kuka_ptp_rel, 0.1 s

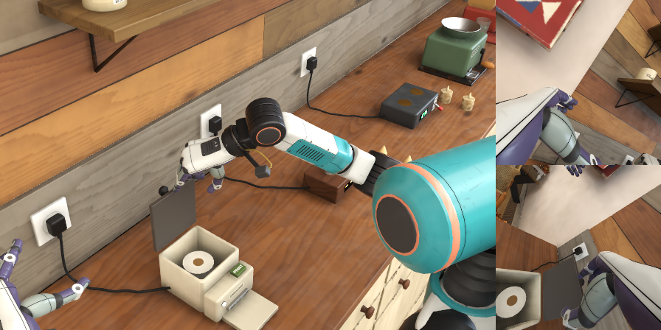R joints 67 32 -44 102 56 -77 -2, 605 -74 250, 32 -5 -95, 62 76 17, 35, tips 15 10 122, 15 83 123, 6 36 86, -8 31 78, -18 32 70. L joints 31 27 25 106 83 -68 37, 551 301 362, 32 -94 -13, -91 -27 -31, 93, tips 15 10 122, 21 -103 119, 4 -105 123, -13 -106 119, -28 -102 98. Torso joints 440. Camera -5 581 964, 47 -65 -59, -80 -60 3

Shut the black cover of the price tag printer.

R: PTP_REL {A1 -0.30, A2 0.12, A3 0.40, A4 -2.91, A5 0.34, A6 2.35, A7 -2.98}
R: GRIP(36.2)
